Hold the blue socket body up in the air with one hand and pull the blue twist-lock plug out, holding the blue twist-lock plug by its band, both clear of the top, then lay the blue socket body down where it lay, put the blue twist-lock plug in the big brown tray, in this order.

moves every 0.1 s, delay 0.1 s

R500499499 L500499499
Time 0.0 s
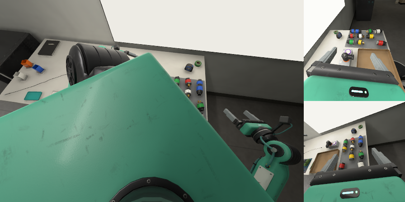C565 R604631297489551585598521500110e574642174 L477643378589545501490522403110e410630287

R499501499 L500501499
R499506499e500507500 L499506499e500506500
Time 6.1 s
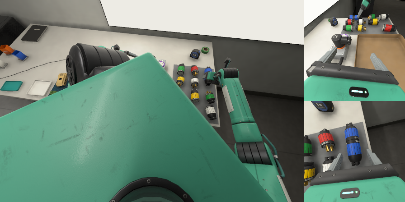C565 R600662368510585552598499482078e589608247 L477643378589545501490522403110e410630286

R502512508e492491515
R501508505
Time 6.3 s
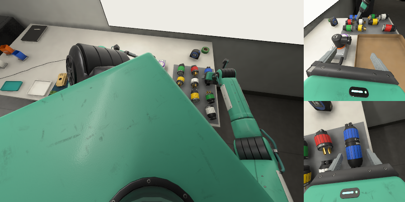C565 R601666371510585552598500482078e588605250 L477643378589545501490522403110e410630286

R500505502
R500502500
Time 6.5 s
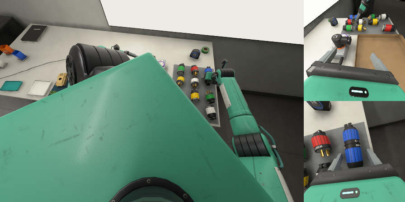C565 R601668373510585552598500482078e586604253 L477643378589545501490522403110e410630286

hold
hold
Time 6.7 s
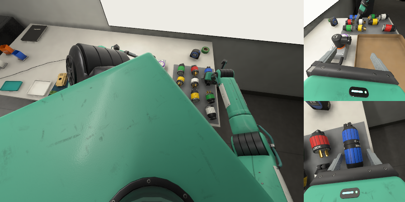C565 R602669373510585552598500482078e586604253 L477643378589545501490522403110e410630286

R500498498500500500460
R500499498500500500460
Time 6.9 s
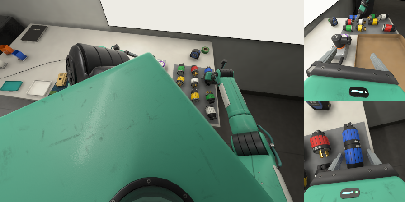C565 R602669373510585552598500482078e585604253 L477643378589545501490522403110e410630286

R500499499500500500460
R500499499500500500460
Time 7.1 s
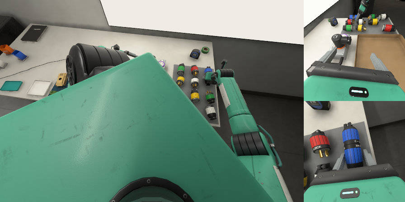C565 R602669373510585552598500482049e586604253 L477643378589545501490522403110e410630286

R500499499500500500490
R500499499500500500490
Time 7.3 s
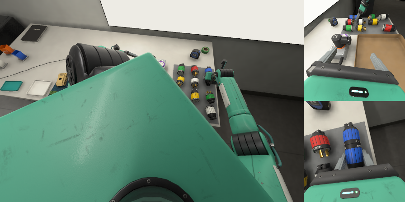C565 R602669373510585552598500482049e586604254 L477643378589545501490522403110e410630286

R500499499500501500490
hold
hold
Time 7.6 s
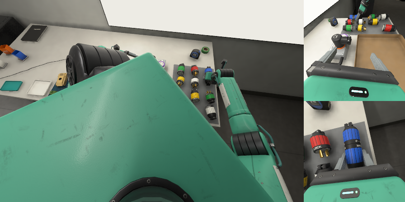C565 R602669373510585552598500482049e586604254 L477643378589545501490522403110e410630286

hold
hold
R500489498 L506494497
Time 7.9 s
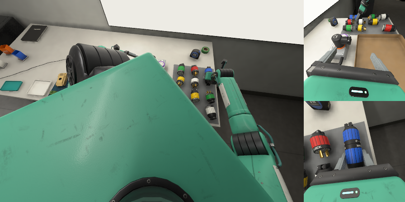C565 R602669373510585552598500482049e585604254 L477643378589545501490522403110e410630286

R499477498 L513488494
R496462495 L521482491
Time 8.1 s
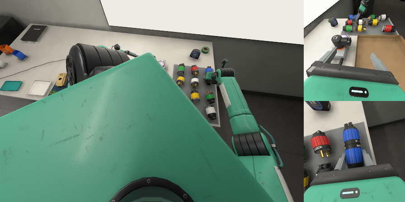C566 R602666372510585551598500481049e586604253 L479641377589545501490522403110e410630286

R493454491501498499500 L527478488
R491459489502493496500 L532475487
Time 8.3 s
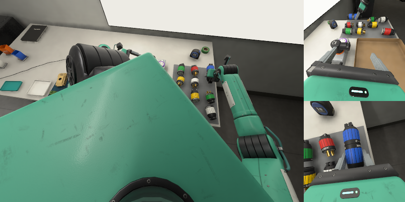C566 R601658371510585552598499482049e590603251 L484638375589545501490522403110e410630286

R491470490502488493500 L533475488
R490477489502485491500 L534476489
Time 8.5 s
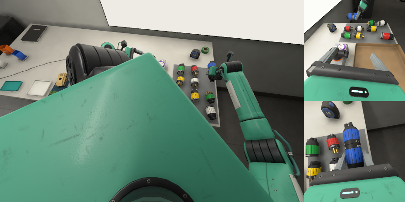C565 R599650369510584553599496488049e594602248 L491632373589545501490522403110e411631287

R488480488503484491500 L534477488500500500468
R487483486503484491500 L534478487500502502500
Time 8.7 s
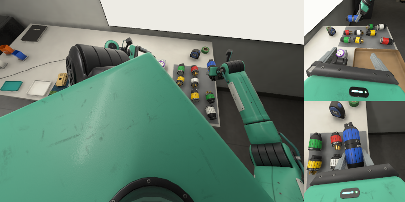C565 R596646367510582556599489499049e598601245 L498627371589546501490522403106e412632289

R487485484503484491500 L534478486499505505500e505501532
R486487484503484490500 L534480486498506507500e505499542
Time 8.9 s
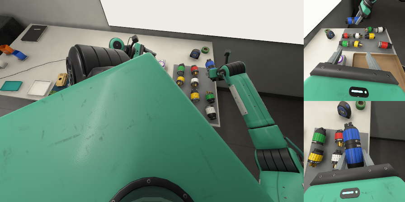C565 R594643364509581558598482511049e601601241 L506623368588548499487522403078e413632293

R485489483503484490500 L535481486498507508500e506497548
R484490482502485491500 L535483485498507508500e509495553
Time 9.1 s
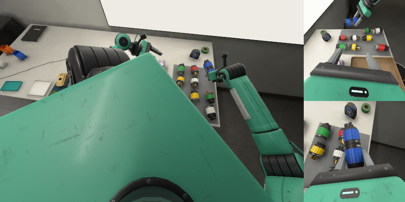C565 R591641361508579561594474522049e605601237 L513619365585553494482519404078e414632301

R484490482502485491500 L535483485497507508500e513492557
R484491482503484491500 L536485484497508509500e518490559
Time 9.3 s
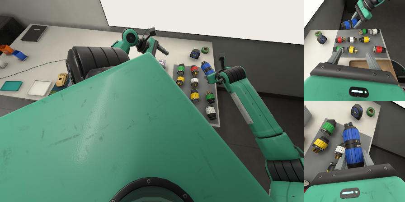C565 R587639357506578563589467532049e607600234 L521616362581558489475516404078e415631312

R484492481503484491500 L536487484497508509500
R483493480503485491500 L536490483497509510500
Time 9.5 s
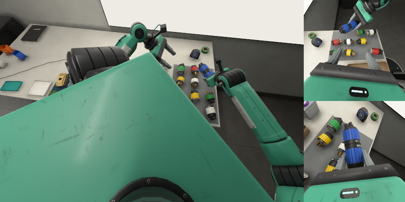C565 R584637354504576565582460542049e610600230 L529613359576563483468512406078e419629325

R483493481502485490500 L535493482497509511500
R484491482502484490500 L532497482497509511500
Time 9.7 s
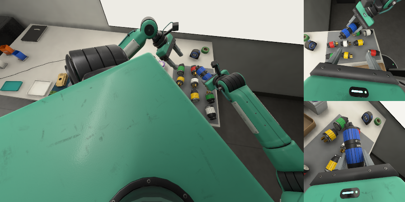C565 R580636349502574567574454550049e613599227 L537611356569569476462507408078e424626338

R484491482503484491500 L528502483497509510500
R484491481503484491500 L522506485497509509500
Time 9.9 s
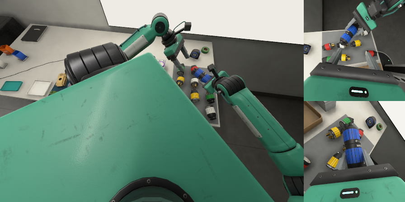C566 R577635346499574568563448557049e615597225 L543611352561574471455501411078e431622349

R485489482503485491500 L516509486498508508500
R486488484502486492500 L510509489498506506500
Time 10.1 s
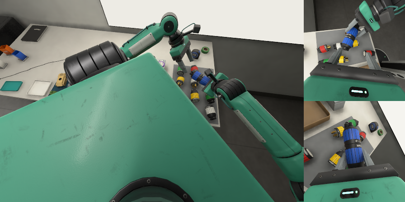C565 R573633342496572569552442563049e617595222 L548613350554577465450496414078e438619356

R488489487502488493500 L506507493499504504500
R491491490502491495500 L503504496499502503500
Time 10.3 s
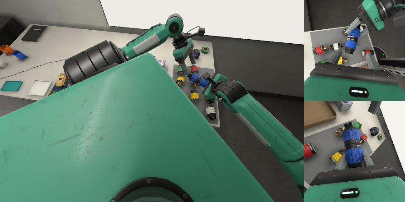C565 R571631339494572570542439567049e619593220 L550615348549579462447493416078e442619358

R494493493501494497500 L501501497
R498495496501497498500
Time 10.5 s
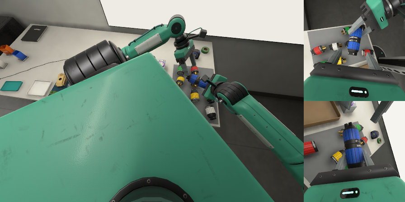C565 R569630337492571570536437569049e620591219 L550616347547579461446491416078e444618359

R499497498
hold
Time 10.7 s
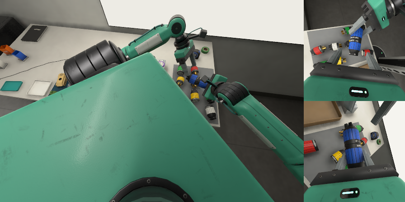C565 R569629337492571570534436569049e621590219 L550616347547579461446491416078e444618359

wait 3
L499498498
L499498497
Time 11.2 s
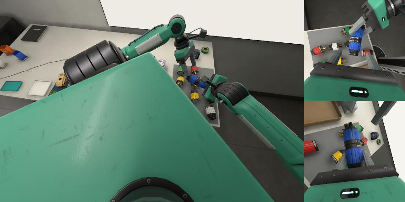C565 R569629337492571570534436569049e621590219 L550616347547579461446491416078e444619359

hold
hold
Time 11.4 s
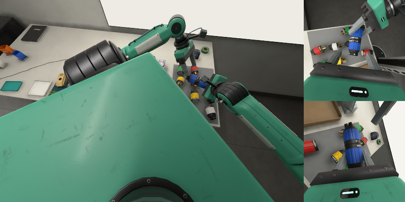C565 R569629337492571570534436569049e621590219 L550616347547579461446491416078e444618359

hold
L501503496
L504507494
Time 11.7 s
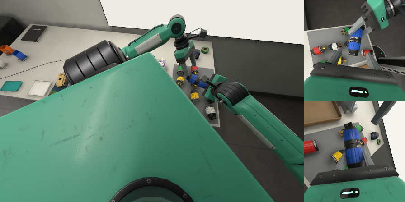C565 R569629337492571570534436569049e621590219 L550616347547579461446491416078e444619359

L507513491501500499500e506510492
L509517489
